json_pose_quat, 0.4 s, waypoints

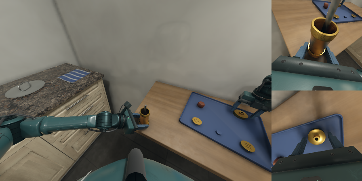R 439 -612 29, -1 -1 -100, -67 -75 1, 73. L 392 -40 19, 31 -81 -50, -93 -36 0, 57. Base. Camera 115 0 453, 78 0 -63, 0 -100 0
{"right": {"position": [0.439, -0.612, 0.029], "rotation": [0.005, 0.934, -0.356, -0.002], "gripper": 0.073}, "left": {"position": [0.392, -0.040, 0.019], "rotation": [0.281, 0.714, -0.491, 0.412], "gripper": 0.057}, "base": [0.000, 0.000, 0.000]}

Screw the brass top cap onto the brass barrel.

{"right": {"position": [0.438, -0.612, 0.018], "rotation": [0.005, 0.934, -0.356, -0.001], "gripper": 0.072}, "left": {"position": [0.391, -0.040, 0.019], "rotation": [0.283, 0.715, -0.490, 0.411], "gripper": 0.047}}
